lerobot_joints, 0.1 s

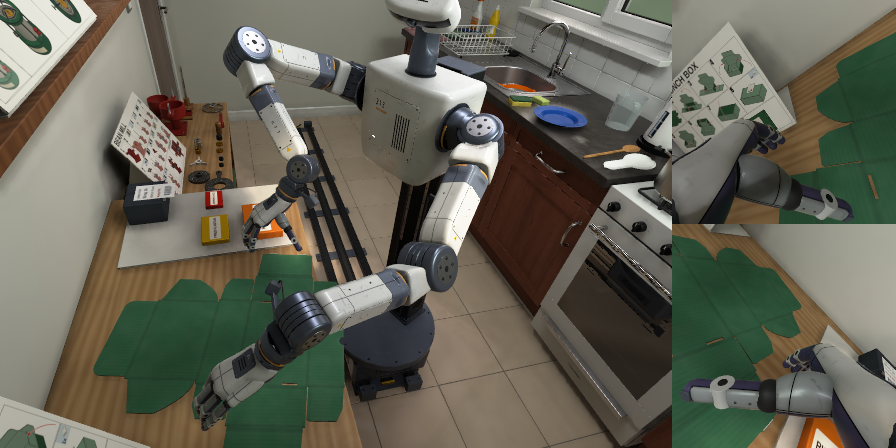R joints 112 13 -133 117 57 -66 131, 491 -57 934, -1 1 -100, 97 -25 -1, 87, tips 102 -2 86, 21 100 125, 4 100 125, -12 100 122, -28 104 102. L joints 59 21 -21 52 41 -66 -16, 774 281 962, 7 -2 -100, -95 31 -7, 96, tips 59 14 115, 21 -100 125, 4 -100 125, -12 -101 122, -28 -104 102. Torso joints 730. Base. Camera 886 635 1654, -52 -57 -64, -77 64 5
{"right_j1.pos": 112.1, "right_j2.pos": 12.6, "right_j3.pos": -132.6, "right_j4.pos": 117.3, "right_j5.pos": 57.2, "right_j6.pos": -66.5, "right_j7.pos": 130.6, "right_grip.pos": 90, "right_thumb_x.pos": 102.5, "right_thumb_y.pos": -1.9, "right_thumb_z.pos": 85.5, "right_index_x.pos": 21.0, "right_index_y.pos": 99.6, "right_index_z.pos": 125.4, "right_middle_x.pos": 4.0, "right_middle_y.pos": 100.2, "right_middle_z.pos": 125.3, "right_ring_x.pos": -12.4, "right_ring_y.pos": 100.4, "right_ring_z.pos": 121.6, "right_little_x.pos": -28.1, "right_little_y.pos": 104.4, "right_little_z.pos": 102.2, "left_j1.pos": 58.7, "left_j2.pos": 20.6, "left_j3.pos": -21.3, "left_j4.pos": 51.5, "left_j5.pos": 41.0, "left_j6.pos": -65.9, "left_j7.pos": -16.1, "left_grip.pos": 100, "left_thumb_x.pos": 59.3, "left_thumb_y.pos": 13.7, "left_thumb_z.pos": 115.3, "left_index_x.pos": 21.0, "left_index_y.pos": -99.6, "left_index_z.pos": 125.4, "left_middle_x.pos": 4.0, "left_middle_y.pos": -100.0, "left_middle_z.pos": 125.3, "left_ring_x.pos": -12.4, "left_ring_y.pos": -100.5, "left_ring_z.pos": 121.5, "left_little_x.pos": -28.1, "left_little_y.pos": -104.4, "left_little_z.pos": 102.2, "t1.pos": 730.3, "forward.pos": 0.0, "left.pos": 0.0, "turn_left.pos": 0.0}

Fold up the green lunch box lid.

{"right_j1.pos": 112.1, "right_j2.pos": 12.6, "right_j3.pos": -132.6, "right_j4.pos": 117.3, "right_j5.pos": 57.2, "right_j6.pos": -66.5, "right_j7.pos": 130.6, "right_grip.pos": 86, "right_thumb_x.pos": 111.5, "right_thumb_y.pos": 3.1, "right_thumb_z.pos": 73.5, "right_index_x.pos": 21.1, "right_index_y.pos": 99.4, "right_index_z.pos": 125.5, "right_middle_x.pos": 4.0, "right_middle_y.pos": 100.4, "right_middle_z.pos": 125.3, "right_ring_x.pos": -12.5, "right_ring_y.pos": 100.8, "right_ring_z.pos": 121.7, "right_little_x.pos": -28.1, "right_little_y.pos": 104.3, "right_little_z.pos": 102.2, "left_j1.pos": 58.7, "left_j2.pos": 20.6, "left_j3.pos": -21.3, "left_j4.pos": 51.5, "left_j5.pos": 41.0, "left_j6.pos": -65.9, "left_j7.pos": -16.1, "left_grip.pos": 100, "left_thumb_x.pos": 73.3, "left_thumb_y.pos": 11.7, "left_thumb_z.pos": 109.3, "left_index_x.pos": 21.1, "left_index_y.pos": -99.4, "left_index_z.pos": 125.5, "left_middle_x.pos": 4.0, "left_middle_y.pos": -100.2, "left_middle_z.pos": 125.3, "left_ring_x.pos": -12.5, "left_ring_y.pos": -100.9, "left_ring_z.pos": 121.6, "left_little_x.pos": -28.1, "left_little_y.pos": -104.4, "left_little_z.pos": 102.2, "t1.pos": 730.3, "forward.pos": 0.0, "left.pos": 0.0, "turn_left.pos": 0.0}
